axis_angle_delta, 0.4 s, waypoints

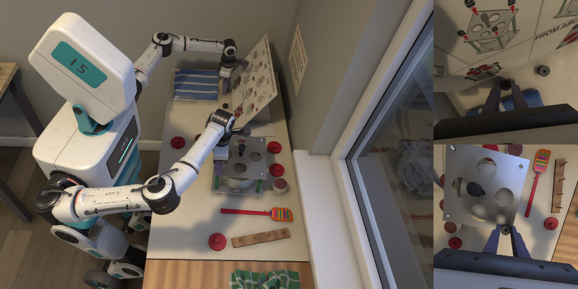R 435 116 156, 0 0 -100, 26 -97 0, 27. L 335 685 14, 0 0 -100, 0 -100 0, 27. Base. Camera 558 -571 1172, -12 61 -78, 97 25 5

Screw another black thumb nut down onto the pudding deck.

right position: 0.0 -0.1 0.0; gripper: 0.1
left position: 0.3 -0.4 2.1; rotation: 0.01 0.00 1.00 0.5; gripper: 0.0
base: 0.0 0.0 0.0
